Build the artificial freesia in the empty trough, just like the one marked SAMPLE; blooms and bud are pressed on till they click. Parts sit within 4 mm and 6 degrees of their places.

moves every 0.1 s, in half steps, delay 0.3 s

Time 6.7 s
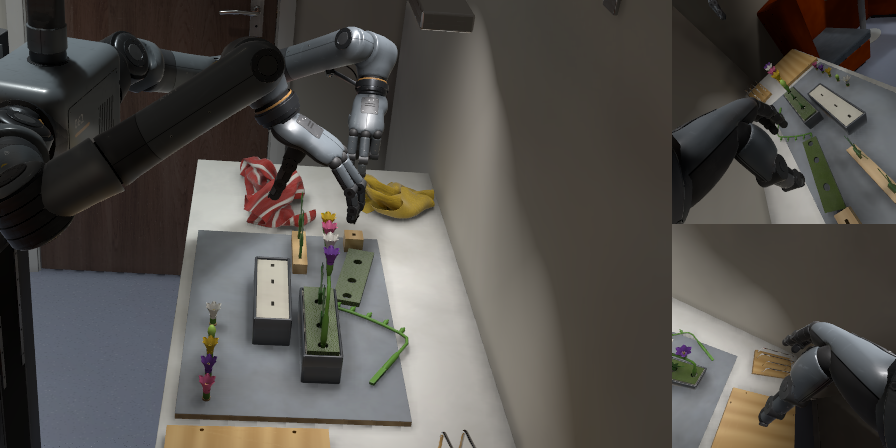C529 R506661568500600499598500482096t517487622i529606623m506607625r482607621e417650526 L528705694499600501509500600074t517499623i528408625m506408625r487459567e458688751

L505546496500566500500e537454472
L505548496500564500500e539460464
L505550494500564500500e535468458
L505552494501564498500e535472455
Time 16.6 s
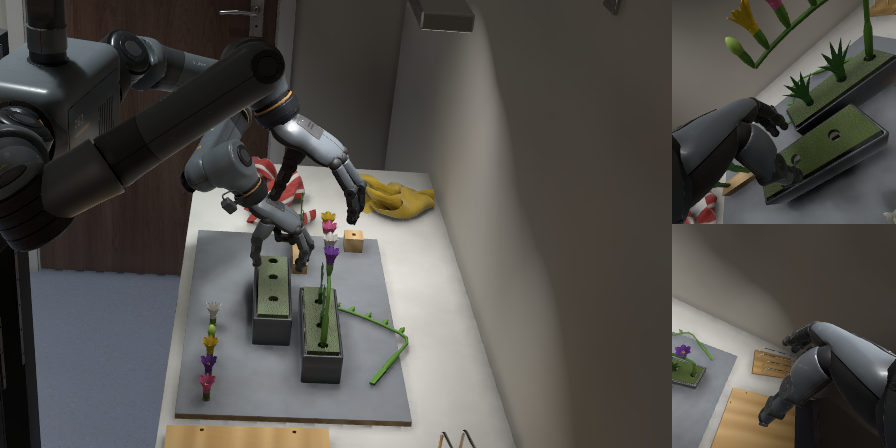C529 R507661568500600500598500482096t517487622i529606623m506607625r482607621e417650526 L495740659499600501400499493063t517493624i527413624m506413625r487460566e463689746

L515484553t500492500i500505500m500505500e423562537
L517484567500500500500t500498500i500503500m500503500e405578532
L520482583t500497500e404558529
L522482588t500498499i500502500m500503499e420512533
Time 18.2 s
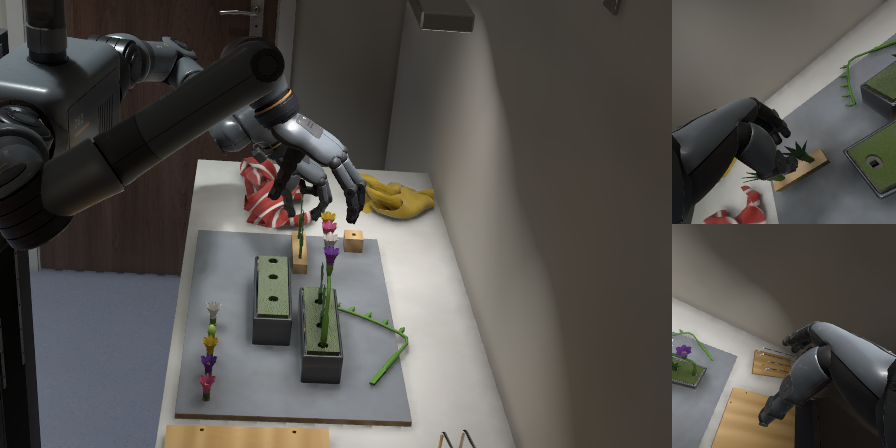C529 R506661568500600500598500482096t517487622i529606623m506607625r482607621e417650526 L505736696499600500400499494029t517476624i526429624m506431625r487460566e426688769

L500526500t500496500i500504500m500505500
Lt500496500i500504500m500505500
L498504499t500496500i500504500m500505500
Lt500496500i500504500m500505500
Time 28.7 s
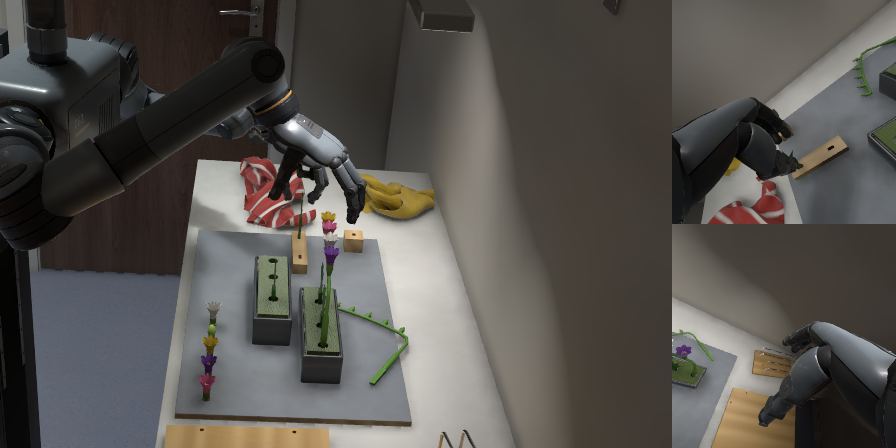C529 R506661568500600500598500482096t517487622i529606623m506607625r482607621e417650526 L503731710500600499400500495031t516477624i526429624m506430624r487459567e409712760

hold
L500500500
hold
L500502500t500497500i500502500m500503500
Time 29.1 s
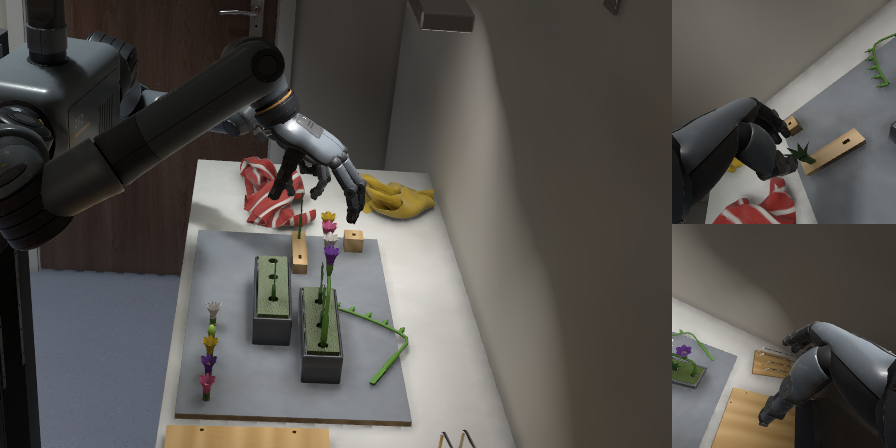C529 R506661568500600500598500482096t517487622i529606623m506607625r482607621e417650526 L504733716500600499400500494031t516477624i526429624m506430624r487459567e405711760

L501516498t500494500i500504500m500505500
L501530498i500504500
L498540499t500495500i500504500m500505500
L498540499t500496500i500504500m500505500
L498534499t500496500i500504500m500505500
L500526500t500496500i500504500m500505500
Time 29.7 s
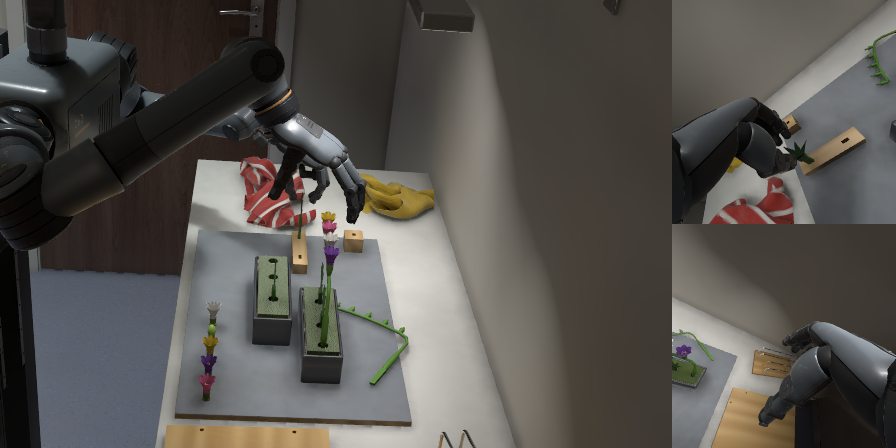C529 R506661568500600500598500482096t517487622i529606623m506607625r482607621e417650526 L504736716500600499400500494023t516472624i525433624m506434624r487459567e404711760

L500516500t500495500i500504500m500505500
Lt500495500i500504500m500505500
Lt500495500i500504500m500505500
Lt500495500i500505500m500505500
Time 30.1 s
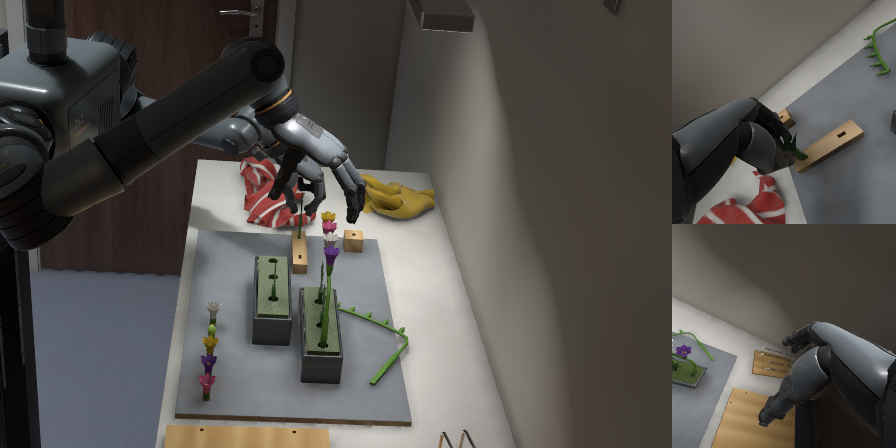C529 R506661568500600500598500482096t517487622i529606623m506607625r482607621e417650526 L504744716500600499400500494012t517467624i525437624m506440625r487459567e402713758

Lt500495500i500505500m500504500
Lt500496500i500505500m500501500
Lt500498499m500501499
Lt501493497i500502499m500504498r500500499
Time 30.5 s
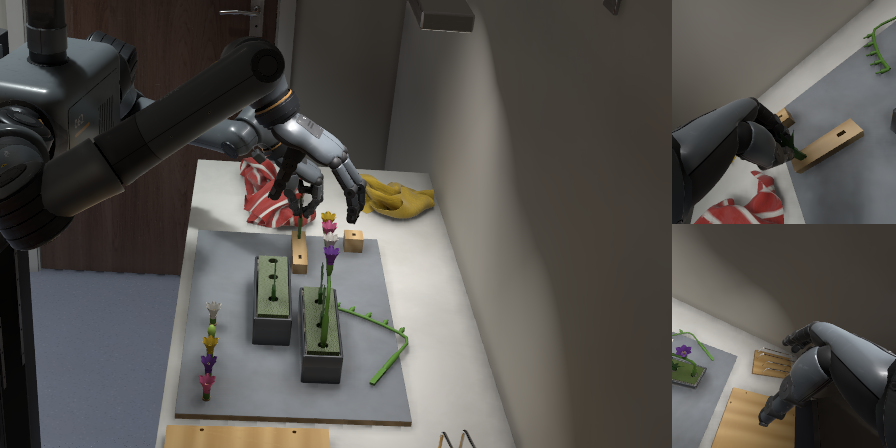C529 R506661568500600500598500482096t517487622i529606623m506607625r482607621e417650526 L504744716500600499400500494001t517462624i524442625m506446625r487459567e401713758

L500496500t502487495i500505498m500507497r500500497
L500482500t502483494i500506497m500509496
L501462498i499507497r500500497
L504438484r500500497
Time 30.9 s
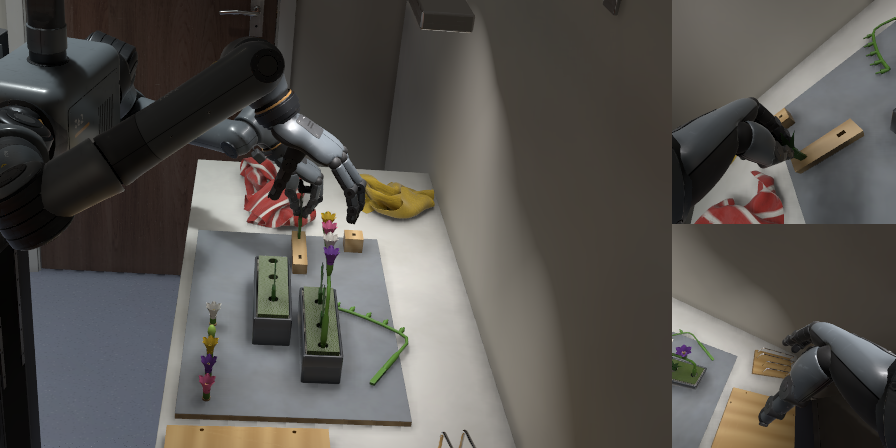C529 R506661568500600500598500482096t517487622i529606623m506607625r482607621e417650526 L504744716500600499400500494000t516461624i524445625m506446625r487459567e401713758

L508424468r500500497e556486509
L512426441r500500497
L514440417
L506458402501500498500r500499497
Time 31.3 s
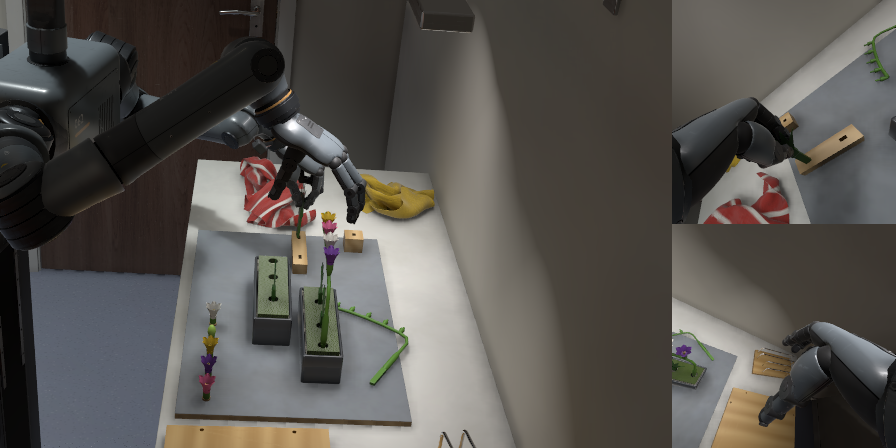C529 R506661568500600499598500482096t517487622i529606623m506607625r482607621e417650526 L504737715500600499400500494000t517459623i524445625m506447625r487459563e404712759

L492472397500500496500
L477486396499500493500e555548436
L467494395499500493500r500499498e537574407
L460500394499500493500e534560412
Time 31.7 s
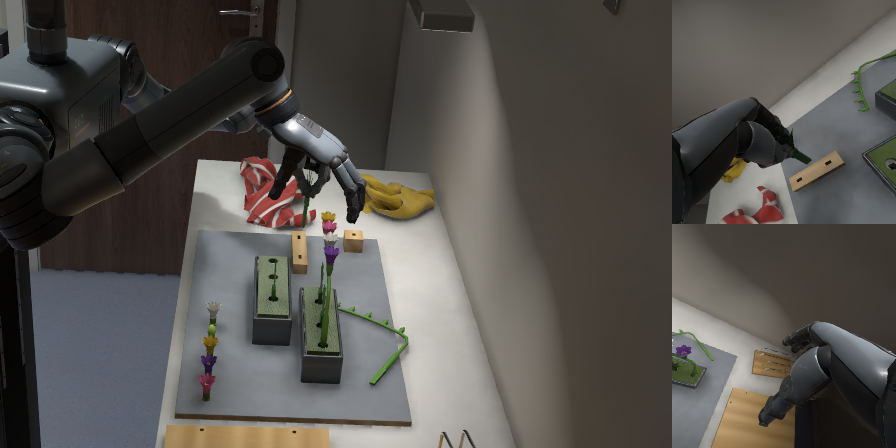C529 R507661568500600499598500482096t517487622i529606623m506607625r482607621e417650526 L506724699501600500400501494000t517459623i524445625m506447625r487459559e422711758

L461504397502502492500e538530434
L465510407501502494500e537518447
L469514421500500496500e529514452
L476520442e516512465
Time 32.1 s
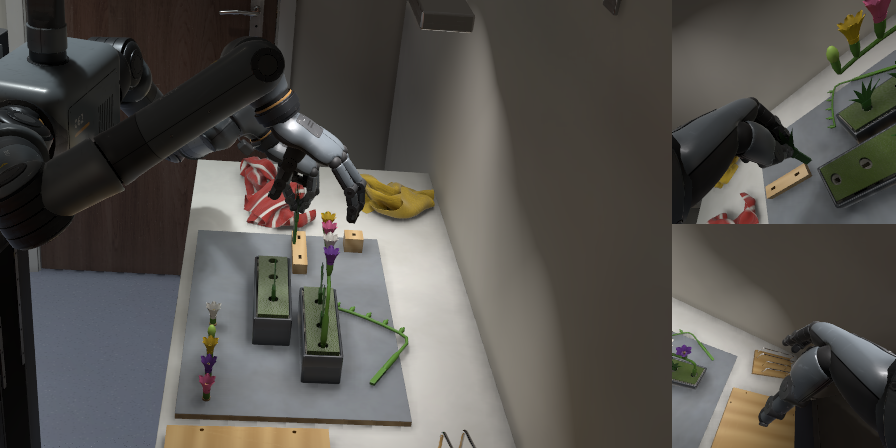C529 R506661568500600499598500482096t517487622i529606623m506607625r482607621e417650526 L500722677506600500400506493000t517459623i524445625m506447625r486458556e432722742

L484522465e504508484
L492516485
hold
hold
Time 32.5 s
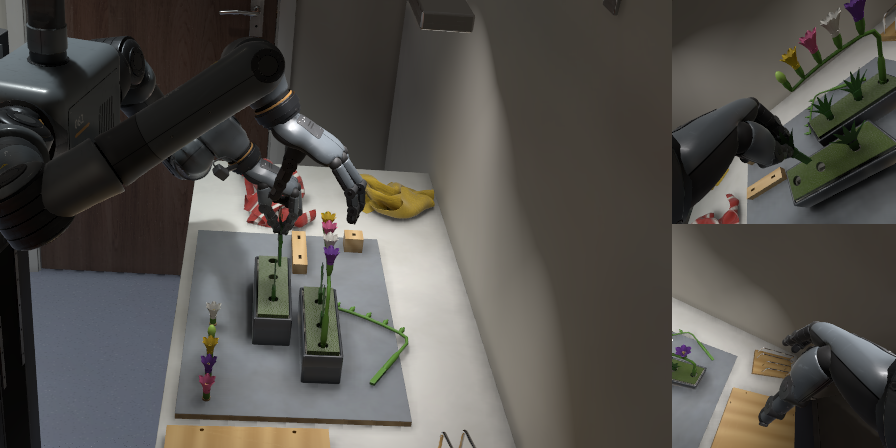C529 R507661568500600499598500482096t517487622i529606623m506607625r482607621e417650526 L494725660510599501401510493000t517459623i524445625m506447625r486458556e439726732

hold
L500500500499504502500
L498500499501508503500
L498500499503508504500
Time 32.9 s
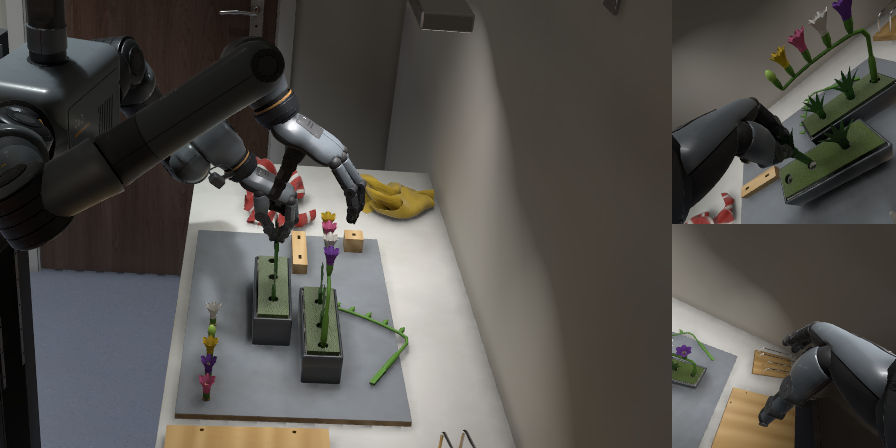C529 R506661568500600499598500482096t517487622i529606623m506607625r482607621e417650526 L493727658510600501401510493000t517459623i524445625m506447625r486458556e439726731

L498500499503508504500
L498502499501508503500
L498504499501508503500
L500508500
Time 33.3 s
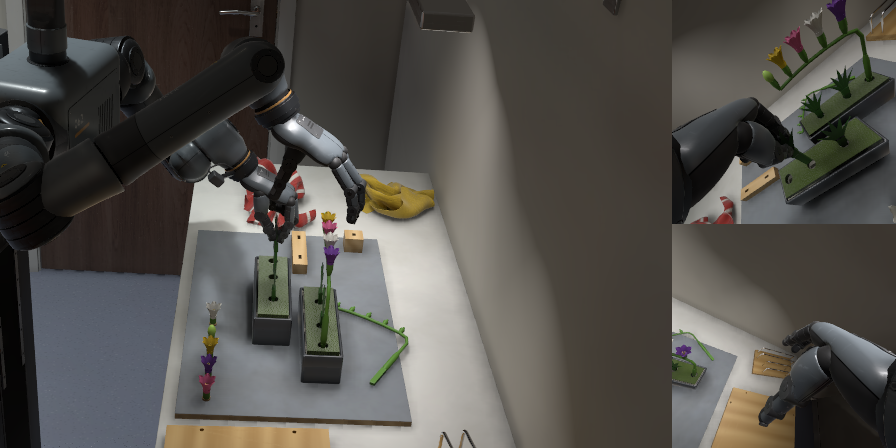C529 R506661568500600500598500482096t517487622i529606623m506607625r482607621e417650526 L492727658508600501400508498000t517459623i524445625m506447625r486458556e439726731

L500512500
L500516500
L500514500
L499508502
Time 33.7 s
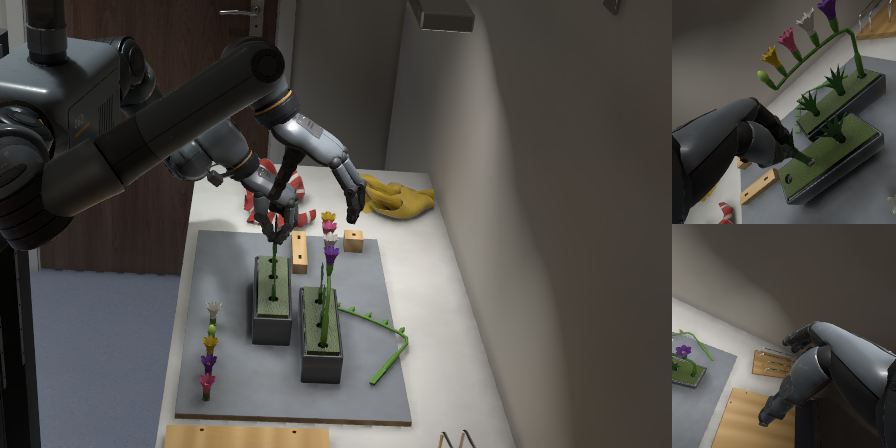C529 R506661568500600500598500482096t517487622i529606623m506607625r482607621e417650526 L492728658506600502400506503000t517459623i524445625m506447625r486458556e438725732

hold
hold
L500500500
hold
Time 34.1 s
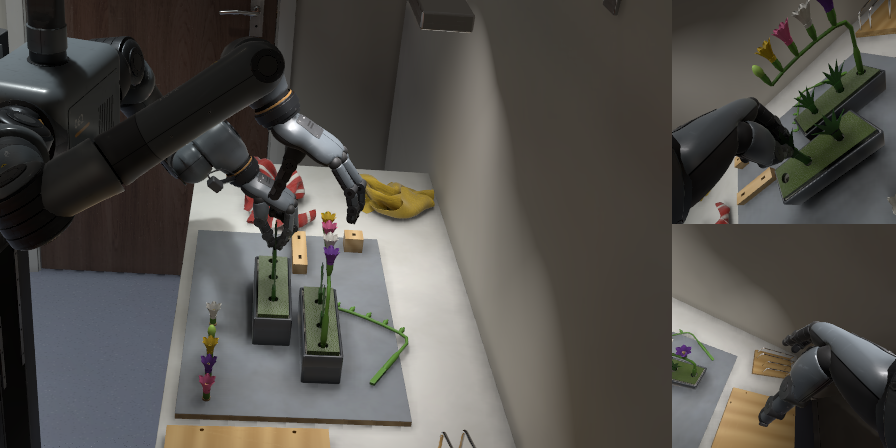C529 R506661568500600500598500482096t517487622i529606623m506607625r482607621e417650526 L492731658506600501400506503000t517459623i524445625m506447625r486458556e437726733

hold
L500502500
L500506500
L500510500
L500510500
L500510500
L500510500
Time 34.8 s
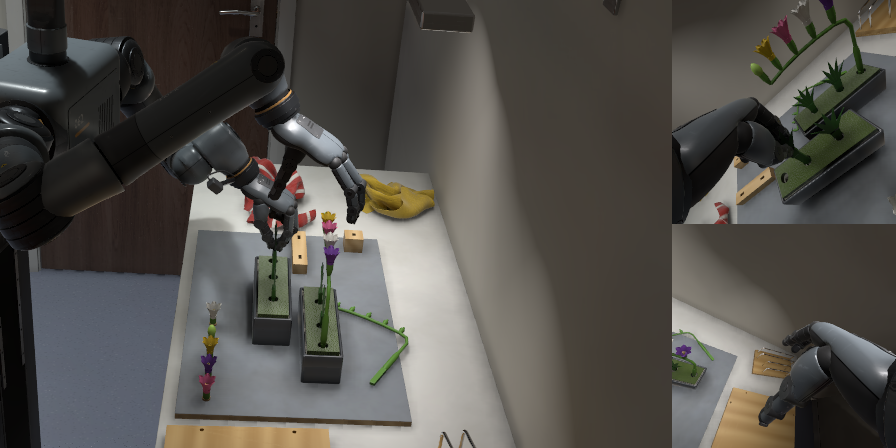C529 R506661568500600500598500482096t517487622i529606623m506607625r482607621e417650526 L492732658506600501400506503000t517459623i524445625m506447625r486458556e437726734

L500510500
L500510500
L498510499
L498510499
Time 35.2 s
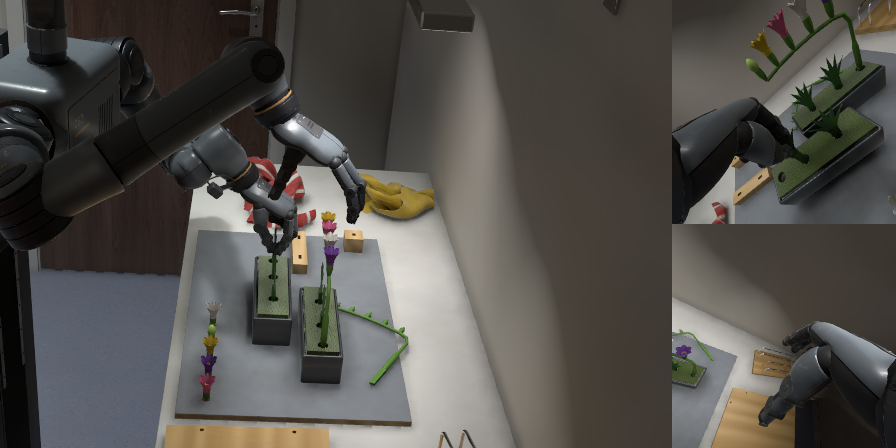C529 R506661568500600500598500482096t517487622i529606623m506607625r482607621e417650526 L492734658506600501400506503000t517459623i524445625m506447625r486458556e435726734

L500512500
L500512500t501486495i499508497
L499510502
L500510500
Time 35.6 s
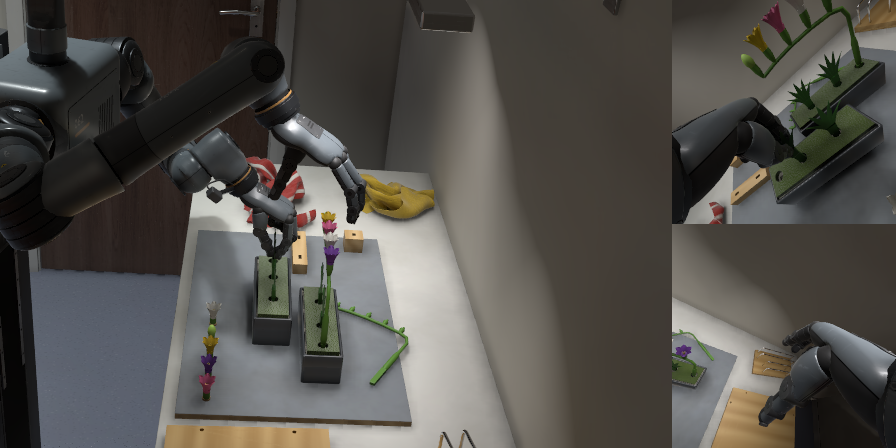C529 R506661568500600500598500482096t517487622i529606623m506607625r482607621e417650526 L492736658506600501400506503000t517459623i524445625m506447625r486458556e434726735

L500512500
L500510500
L500510500
hold
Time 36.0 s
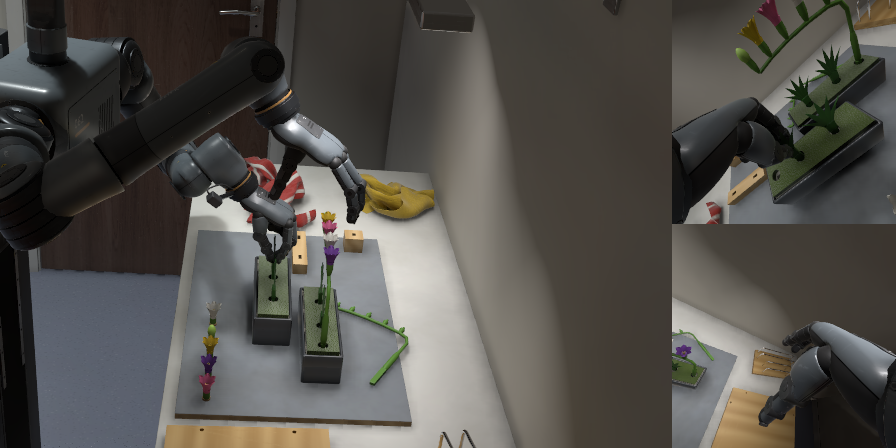C529 R506661568500600500598500482096t517487622i529606623m506607625r482607621e417650526 L492739658506600501400506503000t516459623i524445624m506447625r486458556e433726736

hold
hold
L500502500t501493498i500504499m500504498
Lt500499500i500501500m500501500
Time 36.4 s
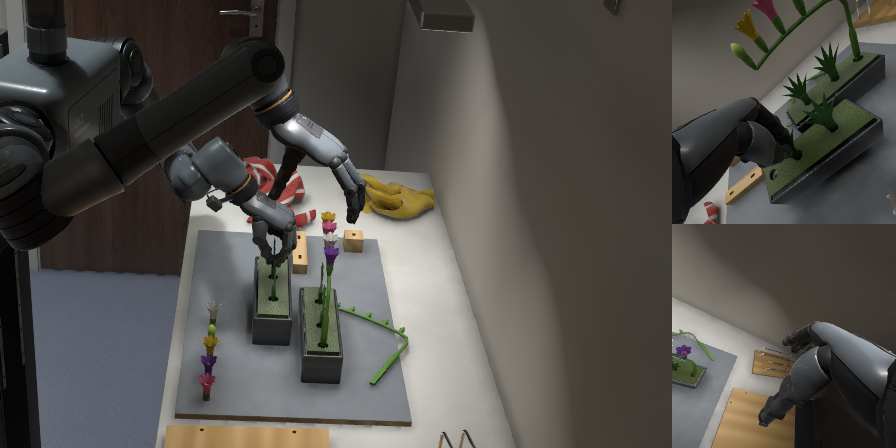C529 R506661568500600499598500482096t517487622i529606623m506607625r482607621e417650526 L492740658506600501400506503000t516459623i524445624m506447625r486458556e432726736

Lt500501500i500499500m500499500
Lt500501500i500498500m500498500
Lt500502499i500497499m500498499
Lt500502500i500497500m500497500
Lt500508500i501492500m500491500r500501504
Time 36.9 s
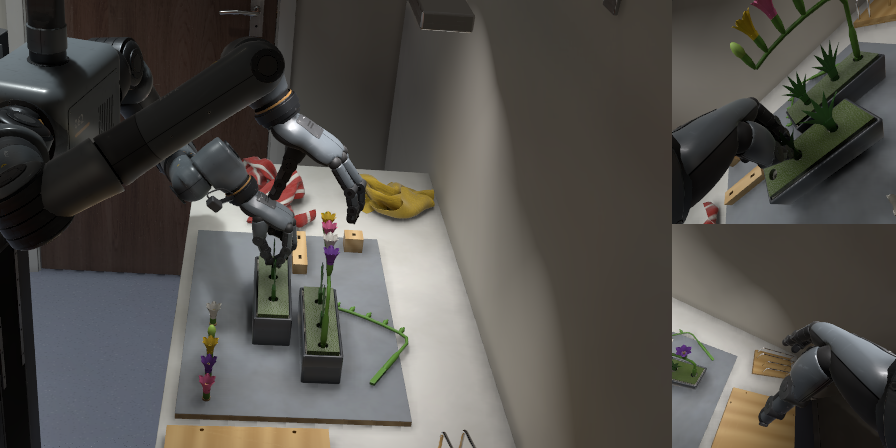C529 R506661568500600500598500482096t517487622i529606623m506607625r482607621e417650526 L492740658506600501400506503000t516461624i524444625m506446625r486458556e432726736

Lt500510500i501490500m500489500r500502506
Li501494500r500502508
Lt501505500
Lr500500504
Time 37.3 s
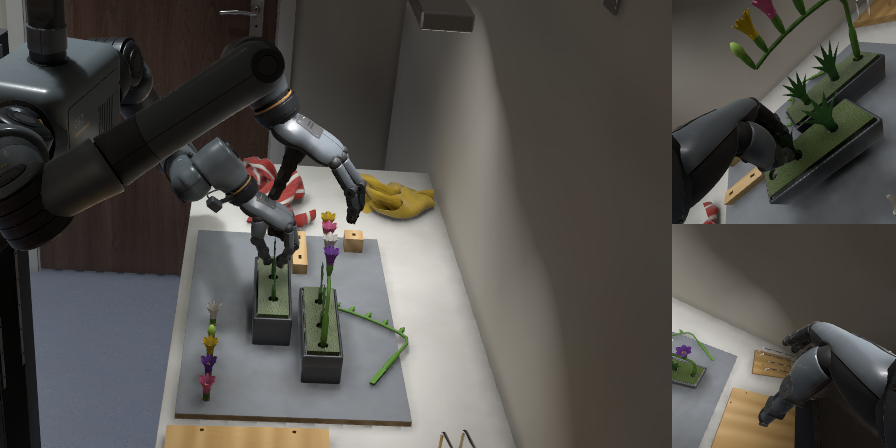C529 R506661568500600500598500482096t517487622i529606623m506607625r482607621e417650526 L492740658506600501400506503011t516466624i525438624m506440625r487458558e432726736

hold
hold
Lr500500501
hold
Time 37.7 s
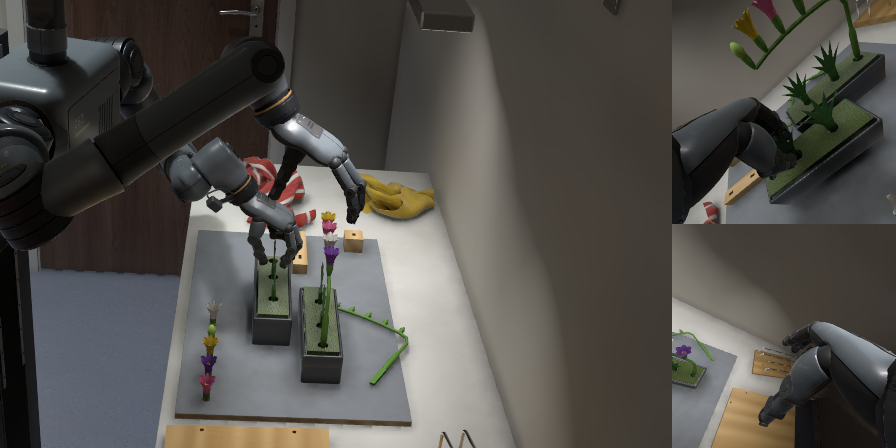C529 R506661568500600500598500482096t517487622i529606623m506607625r482607621e417650526 L492740658506600501400506503022t517473624i525434624m506434625r487460566e432726736

L500496500
L500484500
L500468500
L499456502e524494492
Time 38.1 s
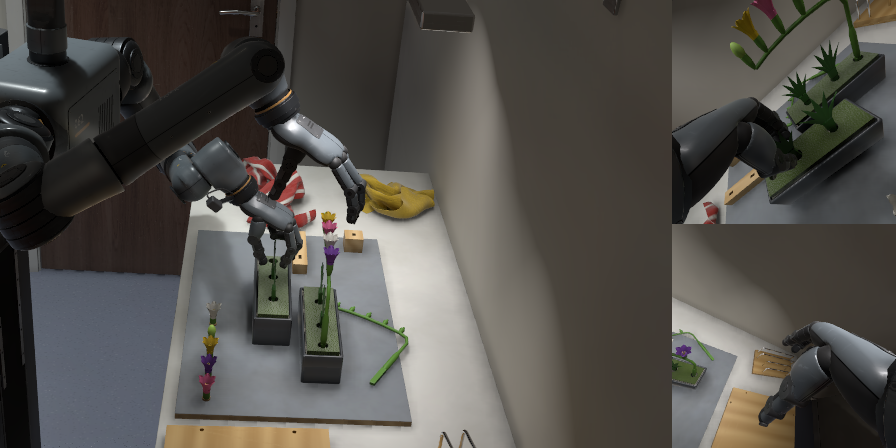C529 R506661568500600500598500482096t517487622i529606623m506607625r482607621e417650526 L492740658506600501400506503023t517473624i525434624m506433625r487460567e432726736

L498450499
L500456500
L500468500
L500484500
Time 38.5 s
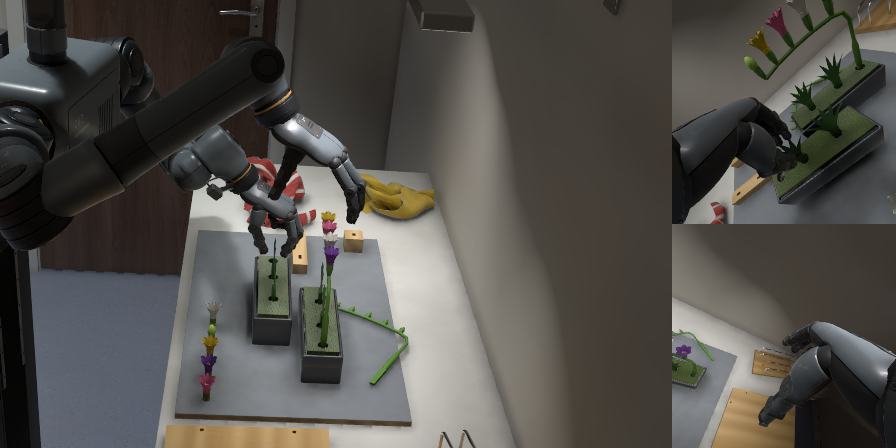C529 R506661568500600500598500482096t517487622i529606623m506607625r482607621e417650526 L492733658507600501400507503023t517473624i525434624m506433625r487460567e435726735

hold
hold
hold
Lt499502500i500497501m500501499
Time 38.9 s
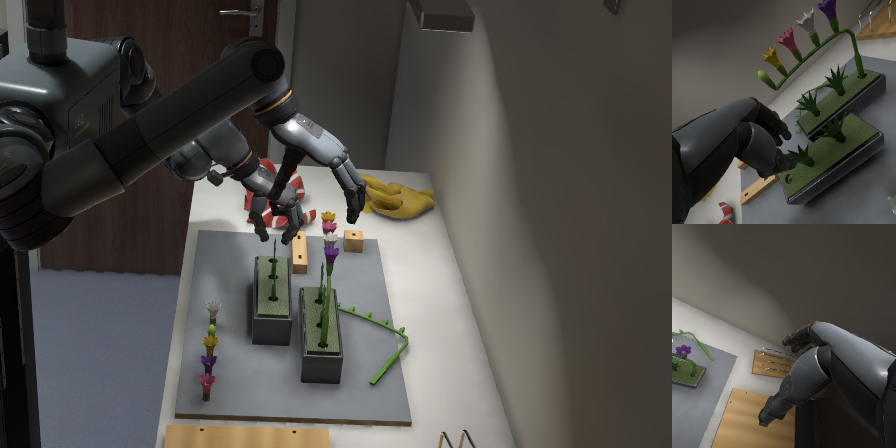C529 R506661568500600500598500482096t517487622i529606623m506607625r482607621e417650526 L492727658506600501400506503023t517473624i525434624m506433625r487460567e439725732

Lt499511502i501487503m500510492
Lt499525502i502474502m500519477
Lt500533499i503468499m500518463
Lt501528496i502475496m500510464
Lm500504479
Lm500502492
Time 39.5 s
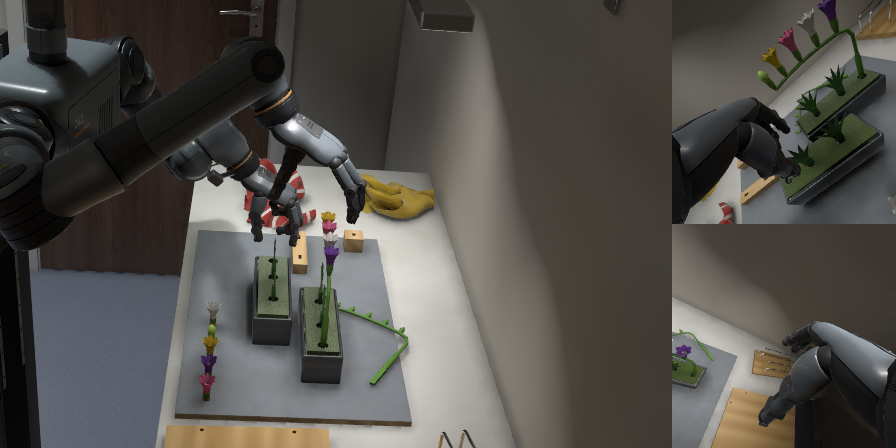C529 R506661568500600500598500482096t517487622i529606623m506607625r482607621e417650526 L492727658506600501400506503043t516491626i527414627m506450607r487460567e439725732

Lm500501495
Li500502501
L510492503t500495501i499511501
L525480508500502500500t500489502i499516501
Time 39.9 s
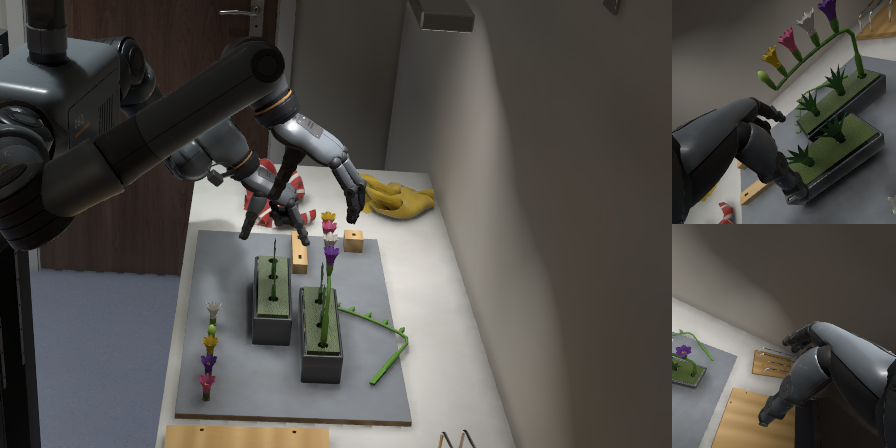C529 R506661568500600500598500482096t517487622i529606623m506607625r482607621e417650526 L492728658506600501400506503070t517512622i529395624m506457579r487460567e439725732

L549474514500512500500t500489501i499512498
L571474519500526500500t500489499i499510491
L583472518500540500500t500489494i499512485
L582470511499554502500t500487486i499511487
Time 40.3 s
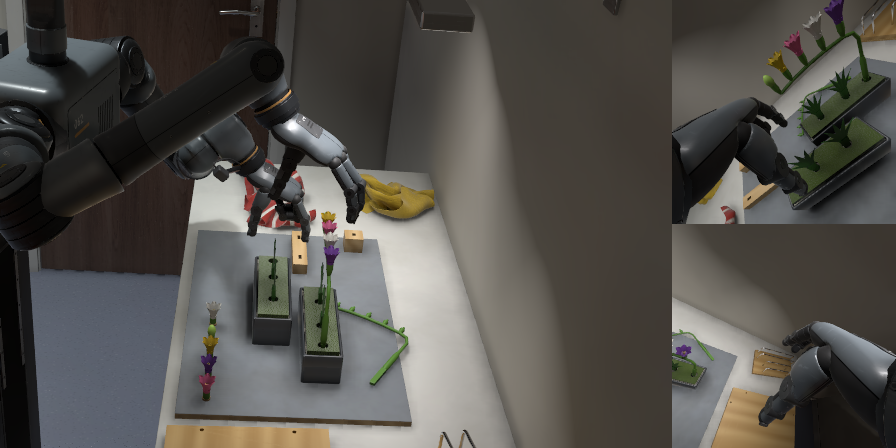C529 R506661568500600500598500482096t517487622i529606623m506607625r482607621e417650526 L496725659506600501400506505056t517505624i528409625m506456575r487460567e440725732

L574466500499560502500t500488486i499510493
L566466494498562499500t500490490i499510498
L560466488498562499500t500490496i499511500
L557468485497562501500t500490499i500505500
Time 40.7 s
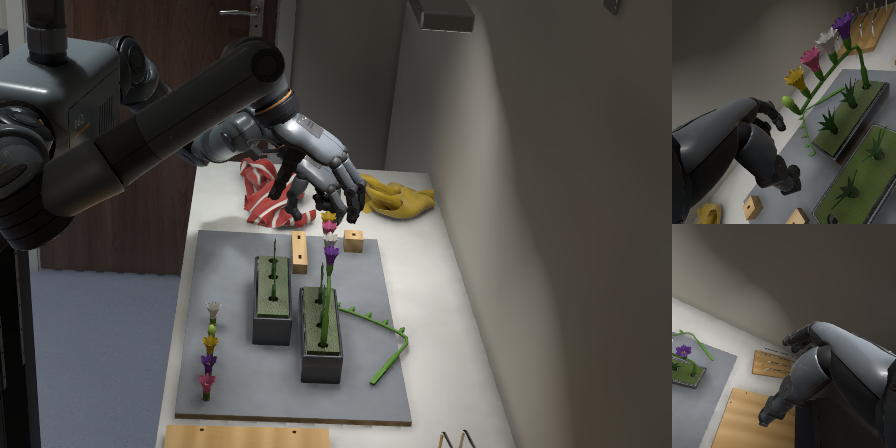C529 R507661568500600499598500482096t517487622i529606623m506607625r482607621e417650526 L513719661505600500407505537032t517488614i527424610m506456575r487460567e446719736

L556486484499562502500i500500499
L551512484499562502500t500500499i500502498m500500499r500500499
L542538484499560502500t500503500i500503500r500500501
L531558487500560500500t500499500r500500501
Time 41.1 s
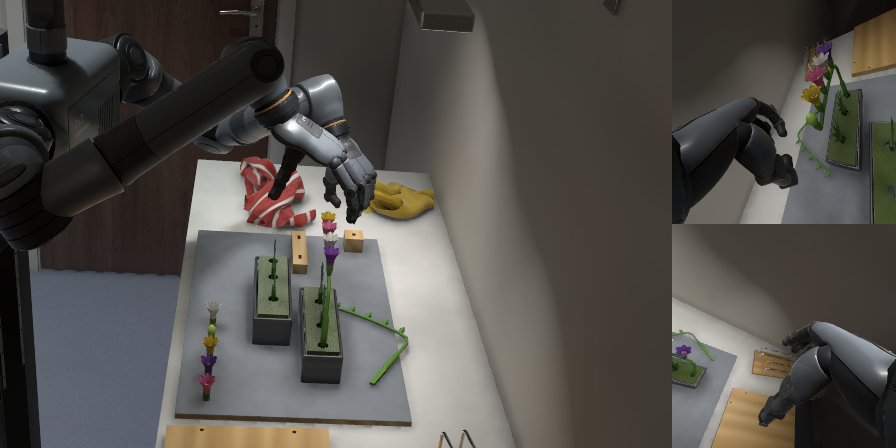C529 R506661568500600499598500482096t517487622i529606623m506607625r482607621e417650526 L526712658503600497433504574015t517476608i526434609m506456575r487460567e455711736

L521572490500560500500t500497500i500501501r500500501
L515582492500560500500t500495500
L510594494500554500500t500499499i500502499r500500499
L507600495500542500500t501496499i500505498m500500498r500500497
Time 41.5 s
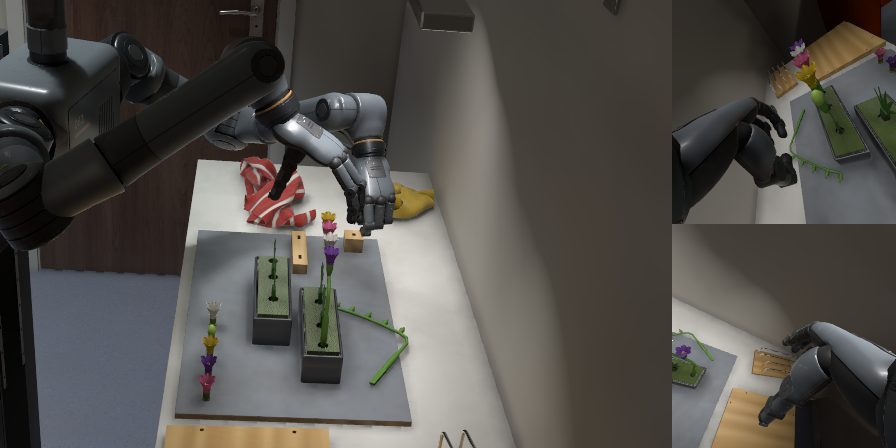C529 R507661568500600499598500482096t517487622i529606623m506607625r482607621e417650526 L534721655500600497473503596013t517476608i526436609m506456574r487460567e463706731

L505594496500526500500t500501500i500501500m500500501r500500499
L501586498t500497499i500502499m500500499r500500499
L498568499501502498500t499500500i500497501m500500501r500500501
L498550499t500500501r500500501
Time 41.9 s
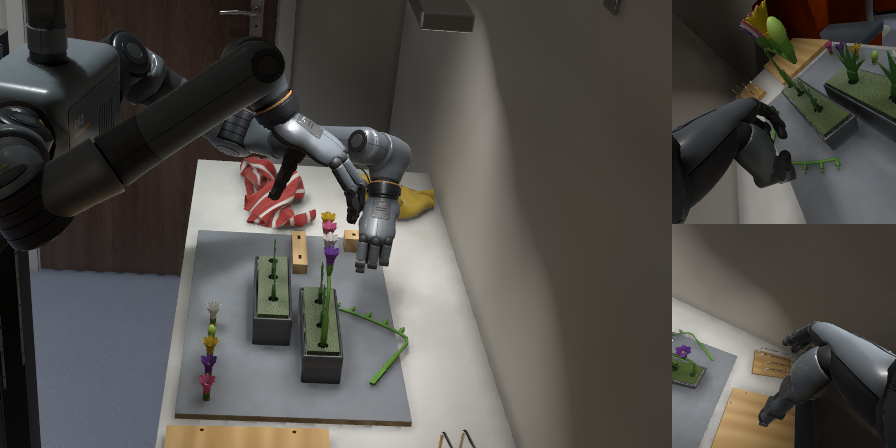C529 R507661568500600499598500482096t517487622i529606623m506607625r482607621e417650526 L536741654498600497508503600007t518472607i525439608m506456573r487460566e467706723

L500530500
L500514500
hold
hold
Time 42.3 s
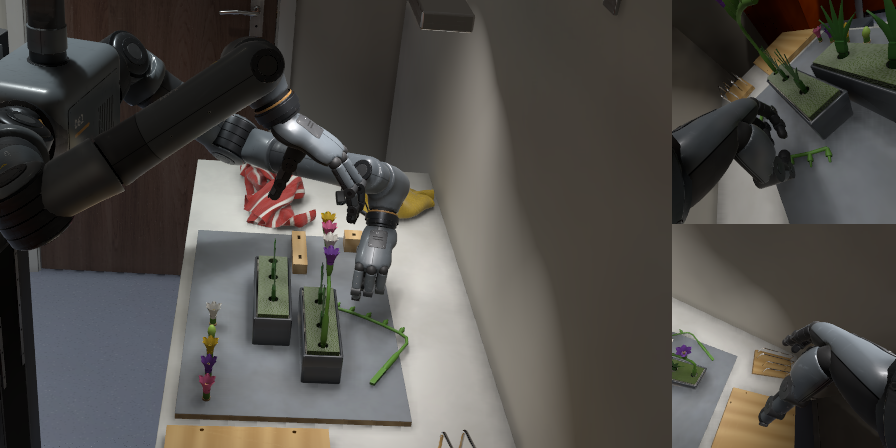C529 R506661568500600499598500482096t517487622i529606623m506607625r482607621e417650526 L536755653498600497511503599008t517471607i525437608m506456574r487460566e466709720

hold
hold
L502514501
L502528501501500498500
L501536498
